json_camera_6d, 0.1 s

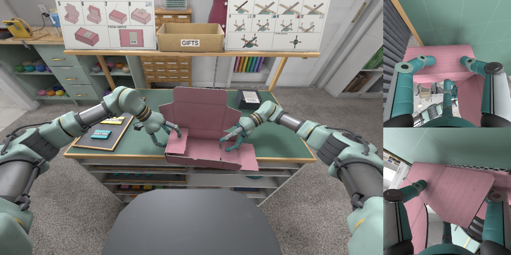R 137 56 633, -85 53 6, 38 67 -64, 87, tips 0 -52 146, 40 31 147, -45 26 146. L -91 44 624, 53 58 61, -33 -52 78, 59, tips 0 37 146, 31 -16 146, -35 -19 146. Base. Head 0 46. Camera 545, 0 -69 -72
{"right": {"position": [0.137, 0.056, 0.633], "rotation": [0.378, 0.520, 0.766, 0.377, 0.669, -0.640], "gripper": 0.087, "thumb": [0.000, -0.052, 0.146], "index": [0.040, 0.031, 0.147], "middle": [-0.045, 0.026, 0.146]}, "left": {"position": [-0.091, 0.044, 0.624], "rotation": [-0.779, 0.621, 0.086, -0.332, -0.524, 0.784], "gripper": 0.059, "thumb": [0.000, 0.037, 0.146], "index": [0.031, -0.016, 0.146], "middle": [-0.035, -0.019, 0.146]}, "base": [0.000, 0.000, 0.000], "head": [0.001, 0.803]}

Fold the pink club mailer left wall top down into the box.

{"right": {"position": [0.138, 0.069, 0.646], "rotation": [0.354, 0.494, 0.794, 0.386, 0.696, -0.605], "gripper": 0.114, "thumb": [0.000, -0.049, 0.147], "index": [0.093, 0.026, 0.132], "middle": [-0.045, 0.026, 0.146]}, "left": {"position": [-0.088, 0.044, 0.626], "rotation": [-0.779, 0.620, 0.091, -0.327, -0.527, 0.784], "gripper": 0.057, "thumb": [0.000, 0.038, 0.146], "index": [0.031, -0.018, 0.146], "middle": [-0.032, -0.018, 0.145]}, "base": [0.000, 0.000, 0.000], "head": [0.002, 0.803]}
